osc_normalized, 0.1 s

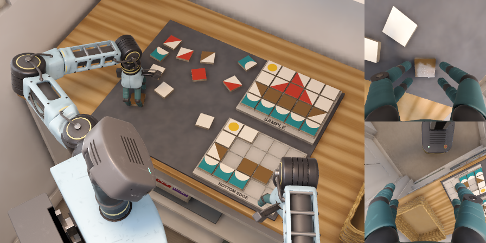R 372 -174 335, 0 0 -100, 0 100 0, 112, tips 19 -66 131, 19 66 131, -19 66 131, -19 -66 131. L 319 521 44, 0 0 -100, -61 -80 0, 53, tips 18 35 131, 19 -34 131, -19 -34 131, -19 34 131. Base. Camera -41 -523 1509, 25 50 -83, 87 -50 -4

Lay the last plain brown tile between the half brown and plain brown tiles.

[0.000, 0.000, 0.000, 0.000, 0.000, 0.000, -1.00, 0.000, 0.000, 0.000, 0.000, 0.000, 0.000, 0.000, 0.000, 0.000, 0.000, 0.000, 0.000, 0.003, -0.005, -0.036, 0.000, 0.000, 0.000, 0.04, 0.000, 0.000, 0.000, 0.000, 0.000, 0.000, 0.000, 0.000, 0.000, 0.000, 0.000, 0.000, 0.000, 0.000, 0.000]
